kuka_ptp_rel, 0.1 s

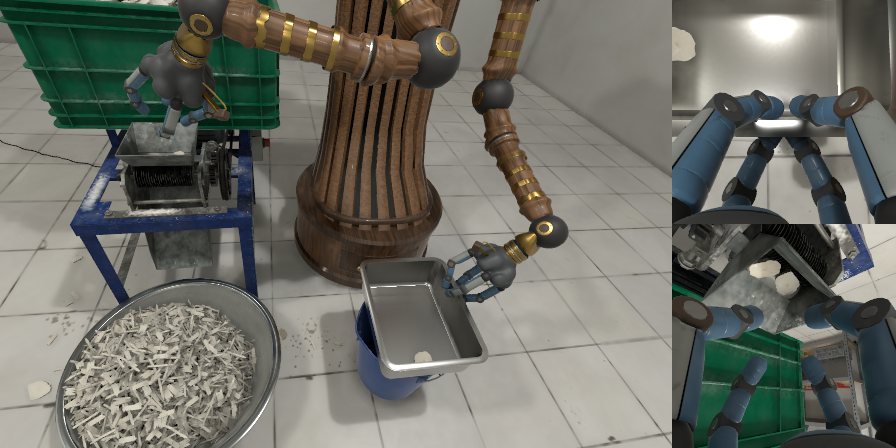R joints -36 51 107 127 -70 -72 -8, 292 -615 722, -36 -46 -81, 20 -89 41, 61, tips 0 -41 179, 40 0 179, 0 41 179, -40 0 178. L joints -6 7 11 65 36 -78 30, 551 100 349, -1 -59 -80, -71 -56 42, 16, tips 0 21 178, 16 2 178, -2 -15 178, -15 -3 177. Torso joints 210. Camera 1046 -386 1088, -71 18 -68, 15 98 10

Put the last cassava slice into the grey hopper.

R: PTP_REL {A1 -4.13, A2 -0.07, A3 1.61, A4 0.32, A5 1.40, A6 1.15, A7 -0.97}
R: GRIP(53.9)
R: SET_thumb({thumb_x 0.0, thumb_y 4.5, thumb_z 0.0})
R: SET_index({index_x -4.6, index_y 0.1, index_z 0.0})
R: SET_middle({middle_x 0.0, middle_y -4.5, middle_z 0.0})
R: SET_ring({ring_x 3.5, ring_y 0.1, ring_z 0.5})
L: GRIP(1.3)
